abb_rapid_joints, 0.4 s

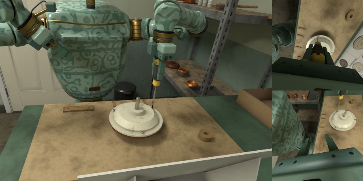R joints 92 65 -50 132 -78 90 -54, 351 -139 254, -11 69 -71, 99 16 0, 50. L joints 119 36 -86 103 150 -125 17, 488 151 210, 0 1 -100, 100 -9 0, 33. Torso joints 226. Base. Camera 997 -196 471, -77 41 -48, 42 90 9
T_ROB_R: MoveAbsJ [92.3,64.7,-50.3,131.7,-78.3,90.1,-54.1], vmax, fine, tool0;
T_ROB_R: g_MoveTo 50.5;
T_ROB_L: MoveAbsJ [119.2,36.2,-85.8,103.2,149.5,-125.1,17.4], vmax, fine, tool0;
T_ROB_L: g_MoveTo 32.9;
Set_torso [225.9];
Set_base [0.0,0.0,0.0];

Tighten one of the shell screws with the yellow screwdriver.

T_ROB_R: MoveAbsJ [92.1,64.7,-50.4,131.8,-78.3,90.0,-54.2], vmax, fine, tool0;
T_ROB_L: MoveAbsJ [110.4,35.3,-75.0,103.0,152.1,-136.7,-29.0], vmax, fine, tool0;
T_ROB_L: g_MoveTo 23.1;
Set_torso [226.9];
